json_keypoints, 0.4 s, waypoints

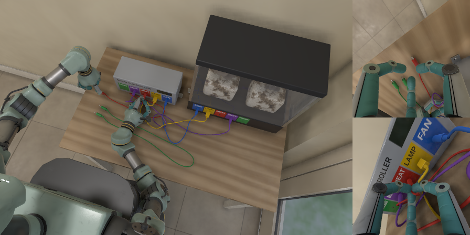R 591 8 41, 98 -5 -18, -18 0 -98, 1, tips 0 -8 133, 8 5 134, -7 5 134. L 571 240 56, 0 0 -100, 100 -6 0, 24, tips 0 20 133, 17 -10 133, -17 -9 132. Base. Camera 138 -257 1101, 36 8 -93, 29 -96 4
{"right": {"points": [473.0, 14.1, 62.9, 592.7, 7.8, 51.5, 588.9, 7.9, 30.9], "thumb": [0.0, -7.9, 133.1], "index": [8.0, 4.6, 134.0], "middle": [-6.7, 4.9, 133.7]}, "left": {"points": [571.1, 240.2, 176.1, 592.3, 238.9, 56.0, 548.7, 241.6, 56.2], "thumb": [0.0, 19.5, 132.8], "index": [17.4, -10.1, 132.7], "middle": [-17.3, -9.5, 132.4]}, "base": [0.0, 0.0, 0.000]}

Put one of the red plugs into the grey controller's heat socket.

{"right": {"points": [472.4, 13.9, 62.7, 594.8, 7.6, 65.3, 585.6, 7.8, 16.0], "thumb": [0.0, -23.4, 133.3], "index": [20.7, 11.6, 132.9], "middle": [-21.2, 12.3, 132.7]}, "left": {"points": [571.4, 240.1, 176.1, 592.6, 238.7, 56.0, 549.2, 241.5, 56.2], "thumb": [0.0, 19.7, 132.9], "index": [17.3, -9.6, 133.0], "middle": [-17.6, -9.6, 132.6]}}
